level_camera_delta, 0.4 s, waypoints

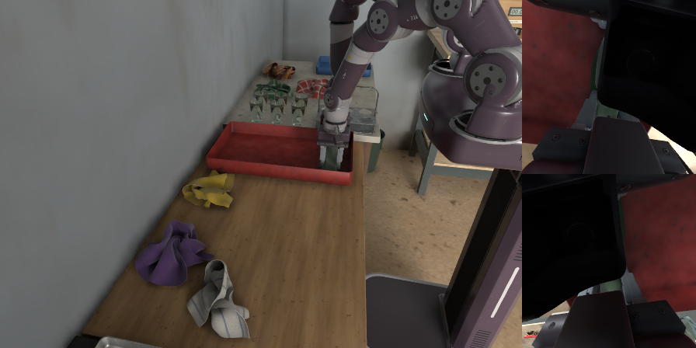R 239 616 1119, -1 100 0, -98 -1 21, 41. L 214 617 1003, 0 100 1, 98 0 -22, 40. Base. Camera 1419, -1 55 84, 100 2 0

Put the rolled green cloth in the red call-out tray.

R501500499500500500515 L501500500500500500515 B500500500
